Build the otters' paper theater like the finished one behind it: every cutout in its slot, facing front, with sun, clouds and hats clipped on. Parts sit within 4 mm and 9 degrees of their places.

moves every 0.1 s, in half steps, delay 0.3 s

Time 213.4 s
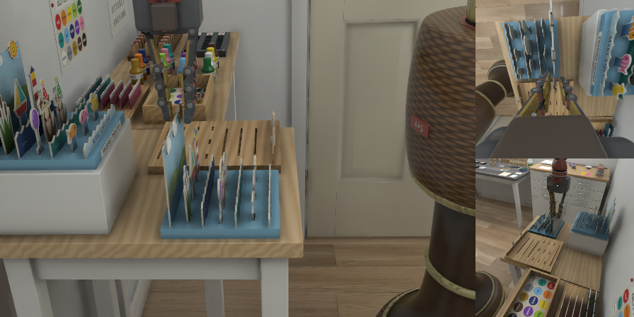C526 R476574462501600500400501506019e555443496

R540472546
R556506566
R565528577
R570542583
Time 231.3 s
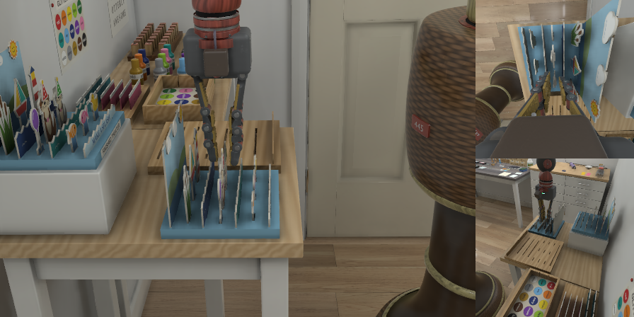C526 R493591454501600501400501506019e558446489

R506406499500500500540
R517402496500500498540
R538410484500500498540
R561428474500500498540
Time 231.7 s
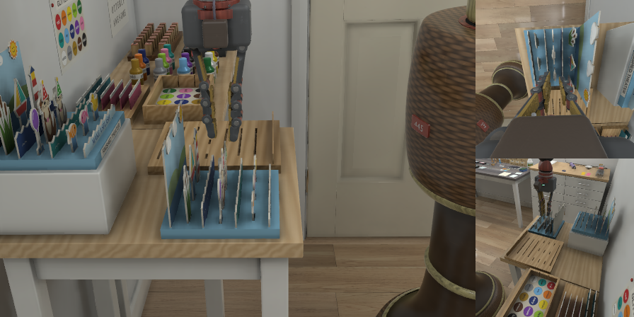C526 R494575454500600500400500506019e564438492

R582454464500500500540
R590474461500500500540
R595486459500500498540
R591490459500500498540
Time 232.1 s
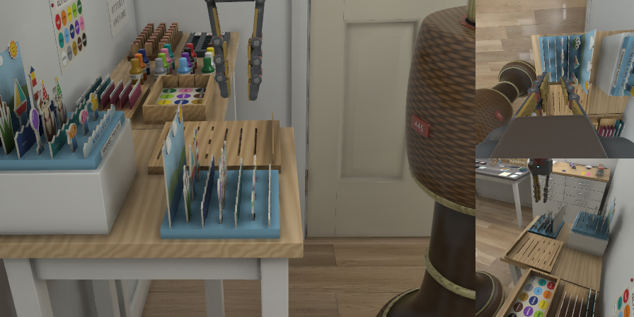C526 R504563449500600500400500506034e575429494

R580492464500500498540
R567494471498500498540
R548494481498500498540
R533496489498500498540
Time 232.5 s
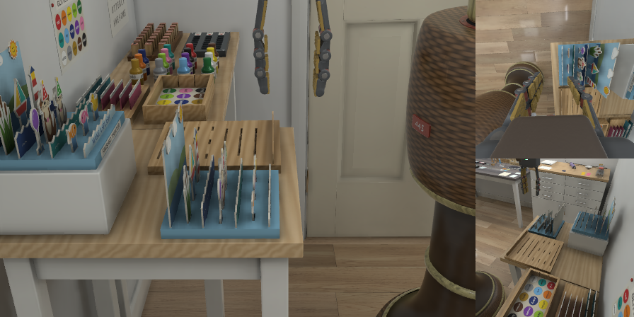C526 R523561440500600501400500506059e585425492

R519496494500500500540
R512496497500500500540
R506496499500500500540
R504496502498500500540
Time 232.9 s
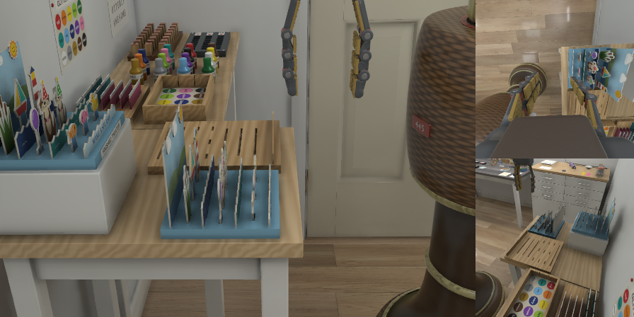C526 R529561437501600501400500506084e589424492

R502496504498500500535
hold
hold
hold
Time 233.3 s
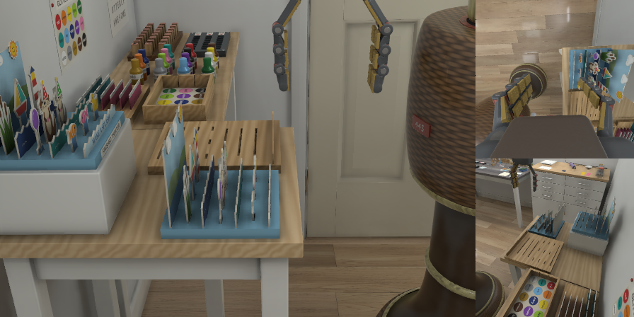C526 R530561437501600500400501506119e589424492

hold
R502498502
hold
hold
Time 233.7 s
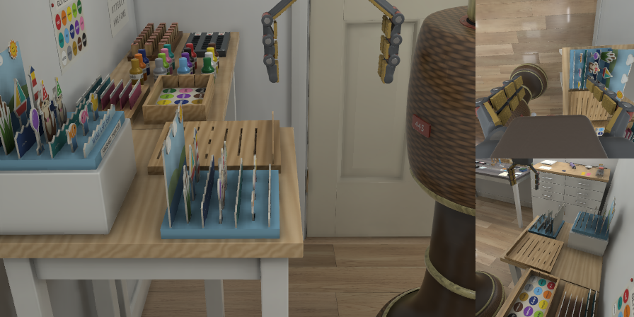C526 R530561437501600500400501506132e589424492

hold
hold
hold
hold
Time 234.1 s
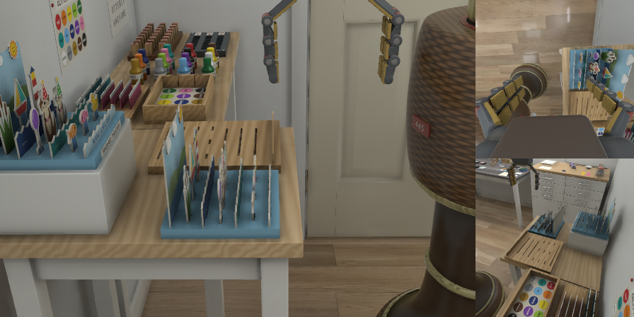C526 R530561437501600500400501506132e589424492

hold
hold
hold
hold
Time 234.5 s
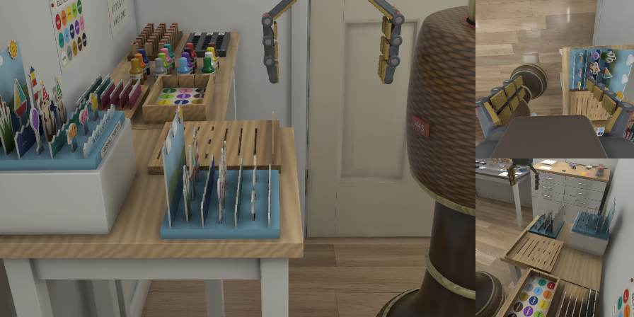C526 R530561437501600500400501506132e589424492

done
